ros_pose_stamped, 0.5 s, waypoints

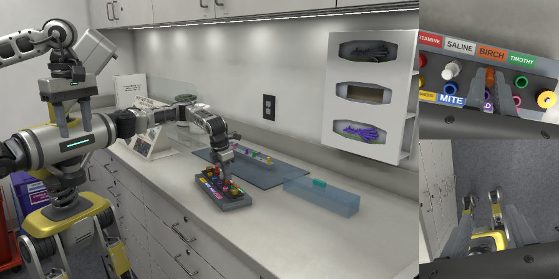R 370 -134 406, 0 0 -100, 0 -100 0, 47. L 370 436 77, 10 17 -98, 88 -48 0, 11. Base. Camera 1080 -510 610, -61 73 -31, 77 63 -4
right_pose: {position: {x: 0.3700, y: -0.1344, z: 0.4064}, orientation: {x: 1.000, y: 0.000, z: -0.001, w: 0.000}}
right_gripper: {position: 0.0465}
left_pose: {position: {x: 0.3705, y: 0.4362, z: 0.0771}, orientation: {x: -0.855, y: -0.508, z: -0.086, w: 0.051}}
left_gripper: {position: 0.0115}
base: {forward: 0.0000, left: 0.0000, turn_left: 0.000}

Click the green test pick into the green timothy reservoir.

right_pose: {position: {x: 0.3693, y: -0.1351, z: 0.4062}, orientation: {x: 1.000, y: 0.000, z: 0.000, w: 0.000}}
left_pose: {position: {x: 0.3698, y: 0.4354, z: 0.0811}, orientation: {x: -0.855, y: -0.508, z: -0.086, w: 0.051}}
left_gripper: {position: 0.0265}
